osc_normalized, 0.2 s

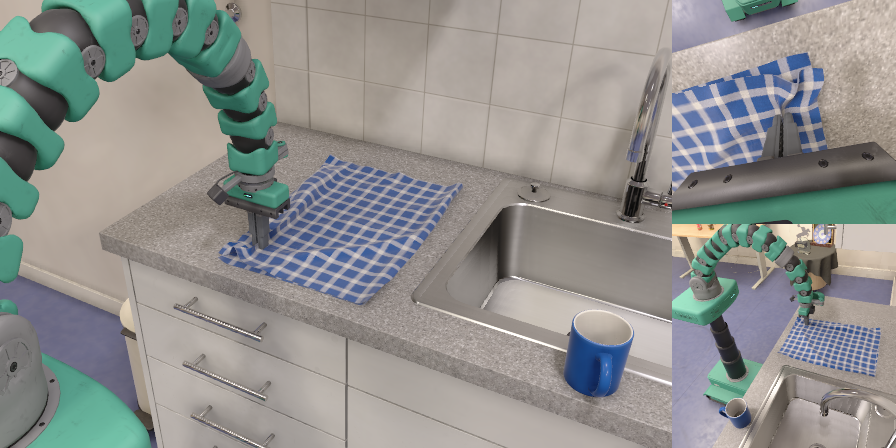R 634 47 16, 2 0 -100, 0 100 0, 2. Camera -257 -625 713, 74 43 -51, 49 -87 -1

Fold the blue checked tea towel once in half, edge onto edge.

[-0.020, -0.002, 0.032, 0.003, 0.003, 0.000, 1.00]
